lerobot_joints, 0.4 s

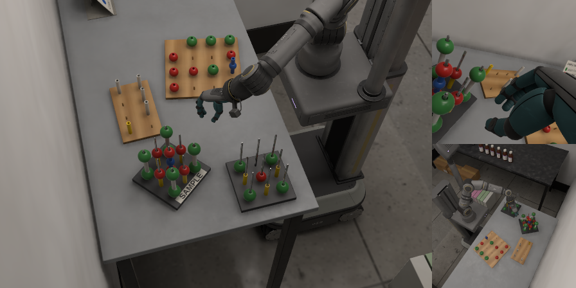R joints -77 21 -45 98 -28 53 99, 485 207 213, 16 11 -98, 70 -72 3, 22, tips 12 22 105, 18 57 105, 3 57 105. Torso joints 574. Base. Camera 718 1083 1484, -15 -52 -84, -96 27 1
{"j1.pos": -76.7, "j2.pos": 21.1, "j3.pos": -45.4, "j4.pos": 98.1, "j5.pos": -27.6, "j6.pos": 53.2, "j7.pos": 99.0, "grip.pos": 27, "thumb_x.pos": 12.5, "thumb_y.pos": 22.5, "thumb_z.pos": 104.7, "index_x.pos": 18.1, "index_y.pos": 56.6, "index_z.pos": 105.4, "middle_x.pos": 3.2, "middle_y.pos": 56.9, "middle_z.pos": 105.0, "t1.pos": 574.2, "forward.pos": 0.0, "left.pos": 0.0, "turn_left.pos": 0.0}

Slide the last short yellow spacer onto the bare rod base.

{"j1.pos": -49.0, "j2.pos": 25.1, "j3.pos": -34.7, "j4.pos": 90.9, "j5.pos": -14.2, "j6.pos": 36.8, "j7.pos": 58.0, "grip.pos": 27, "thumb_x.pos": 12.6, "thumb_y.pos": 22.4, "thumb_z.pos": 104.7, "index_x.pos": 18.1, "index_y.pos": 56.7, "index_z.pos": 105.4, "middle_x.pos": 3.2, "middle_y.pos": 57.0, "middle_z.pos": 105.0, "t1.pos": 574.2, "forward.pos": 0.0, "left.pos": 0.2, "turn_left.pos": 0.0}
